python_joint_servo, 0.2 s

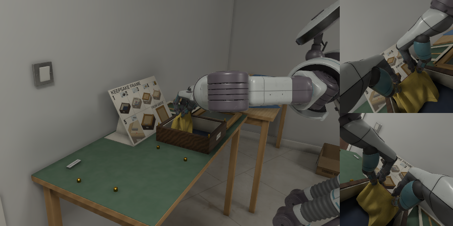R joints 95 23 -72 120 20 -75 60, 685 175 151, 35 21 -91, 80 45 41, 0, tips 22 45 154, 31 63 155, 5 59 151. L joints -27 105 45 136 19 -47 86, 670 267 154, 42 -7 -91, -89 15 -42, 0, tips 23 -44 154, 30 -64 155, 4 -60 154. Torso joints 370. Base. Camera -117 1373 637, 58 -74 -34, -78 -62 3
right.servo_j([1.665, 0.394, -1.249, 2.097, 0.342, -1.316, 1.042])
right.gripper.move(0.000)
right.move_thumb(0.022, 0.045, 0.154)
right.move_index(0.031, 0.063, 0.155)
right.move_middle(0.005, 0.059, 0.151)
left.servo_j([-0.476, 1.839, 0.794, 2.372, 0.327, -0.821, 1.502])
left.gripper.move(0.000)
left.move_thumb(0.023, -0.044, 0.154)
left.move_index(0.030, -0.064, 0.155)
left.move_middle(0.004, -0.060, 0.154)
torso.move(0.370)
base.move(0.000, 0.000, 0.000)

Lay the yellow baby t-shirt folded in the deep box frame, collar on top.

right.servo_j([1.659, 0.397, -1.250, 2.111, 0.337, -1.325, 1.044])
right.move_thumb(0.027, 0.090, 0.131)
right.move_index(0.027, 0.031, 0.139)
right.move_middle(0.007, 0.053, 0.147)
left.servo_j([-0.475, 1.829, 0.790, 2.385, 0.322, -0.827, 1.499])
left.move_thumb(0.027, -0.092, 0.130)
left.move_index(0.028, -0.032, 0.138)
left.move_middle(0.008, -0.046, 0.146)
